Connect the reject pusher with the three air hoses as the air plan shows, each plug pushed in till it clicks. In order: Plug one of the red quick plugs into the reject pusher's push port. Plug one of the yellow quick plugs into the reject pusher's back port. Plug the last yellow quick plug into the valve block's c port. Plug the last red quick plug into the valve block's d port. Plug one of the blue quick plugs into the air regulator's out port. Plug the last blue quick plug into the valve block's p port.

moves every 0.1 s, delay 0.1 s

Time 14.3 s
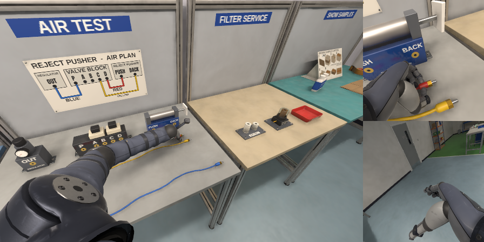C539 R632531236560557555567500426096t515488623i521606624m504606625r487607622l472604602e591505149 L497663414537591518544500410002t518466605i519443606m506456570r490460562l479461556e432604328 E537538

L500498499501500499500t501491496m500500497r500500497l500500498
L500494498501500498500t501489494i502510495m500500497l500500498
L499488498502500496500t501492496i502508497m500500497r500499497l500500498
L497484496502498494500m500500497l500499498
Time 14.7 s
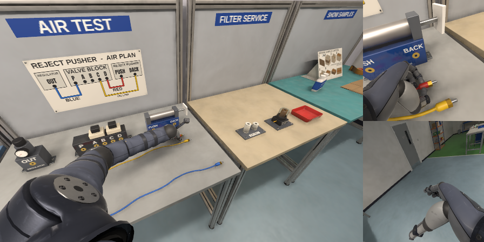C539 R632531236560557555567500426096t515488623i521606624m504606625r487607622l472604602e591505149 L497662414539590519544500410002t518466606i518442607m506456567r490460560l479461554e431604327 E537538

L495481491501495493500i501507497m500500497r500499498
L492480488500492493500t501492495m500499498
L490482485499487492500
L488484483497483492500t501490494i501509495m500499499r499499499l500499499
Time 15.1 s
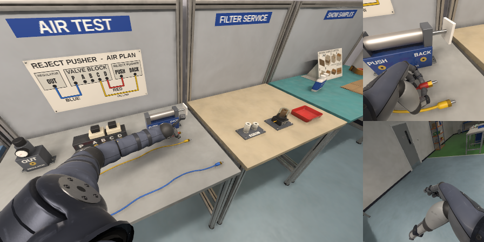C539 R632531236560557555567500426096t515488623i521606624m504606625r487607622l472604602e591505149 L494653410546585525552496415002t517466606i519442607m506456563r490459557l479460552e424602325 E537538

L486485481495481492500t502488493i502511494e487496495
L485485481495481492500t502486492i503513493r500499499
L484487482495480492500t502484490i503514492r500498499l500499500
L481491483494480492500t502483489i503516491
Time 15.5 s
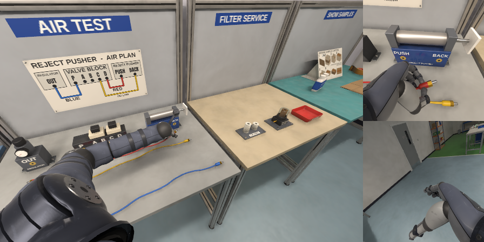C539 R632531236560557555567500426096t515488623i521606624m504606625r487607622l472604602e591505149 L488646402548581533573484433002t517466606i518443607m506455563r490458556l478459551e418601322 E537538

L479495486494480492500t503482488i504516490
L477498489494479492500t503482489
L475500491494479492500
L476502494495480492500t502484491i503515492
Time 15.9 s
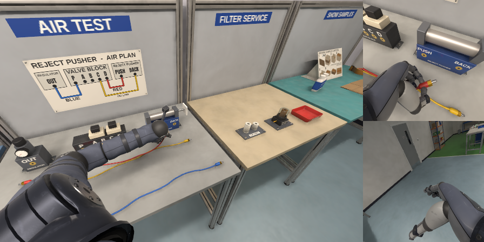C539 R632531236560557555567500426096t515488623i521606624m504606625r487607622l472604602e591505149 L479644396547578542587469460002t518465606i518443607m506455563r490457556l478458551e415601319 E537538

L480504497495480492500t502486492i503513493e497501496
L484506499495480492500t501488493i502512494
L489508503495480492500t501492495i501508496m500499499l500500499
L494511506494480492500t501493496i501507497
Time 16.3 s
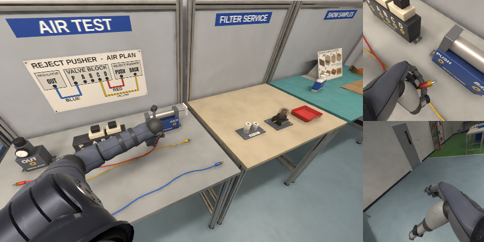C539 R632531236560557555567500426096t515488623i521606624m504606625r487607622l472604602e591505149 L470646396542576550589456490002t518466606i518442607m506455563r490457556l478458551e413602317 E537538

L497511508494479492500
L497511508495480493500m500500501e526520500
L497509507496482494500e524518499
L498508505496485494500t502491495i502509496m500501501l501500501e518511501
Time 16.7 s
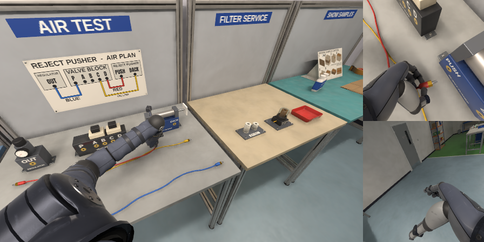C539 R632531236560557555567500426096t515488623i521606624m504606625r487607622l472604602e591505149 L468650399536575555583447517003t518466606i518442608m506454562r490457556l478458550e422609317 E537538

L498505505497489496500t501492495i501508496e514507501
L499504502498493497500e511507499
L500502501
L500501500500499500500
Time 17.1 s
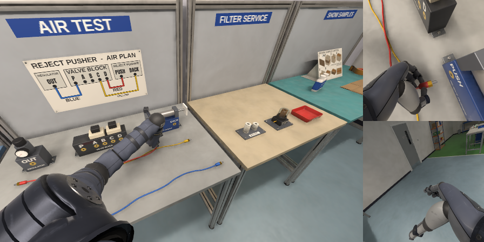C539 R632531236560557555567500426096t515488623i521606624m504606625r487607622l472604602e591505149 L468653401532575557575443534002t517466606i518442607m506455563r490457556l478458551e428613317 E537538

hold
hold
L499499503500499500500
L497499507499498500500
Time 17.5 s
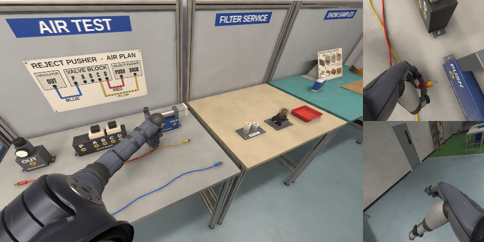C539 R632531236560557555567500426096t515488623i521606624m504606625r487607622l472604602e591505149 L467653401531575558575443534002t517466606i518442607m506455563r490457556l478458551e429614317 E537538

L496500511498497499500
L495500514498496499500
L494500514498496499500
L495500512
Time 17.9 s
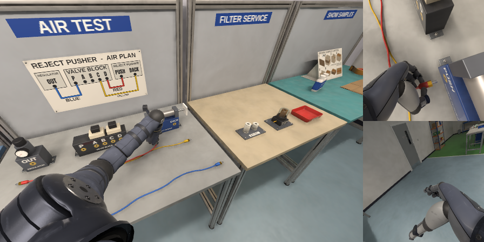C539 R632531236560557555567500426096t515488623i521606624m504606625r487607622l472604602e591505149 L465653406529577557572443539002t517466606i518442607m506455563r490457556l478458551e431612320 E537538

L497499508
L498499504500499500500
hold
hold
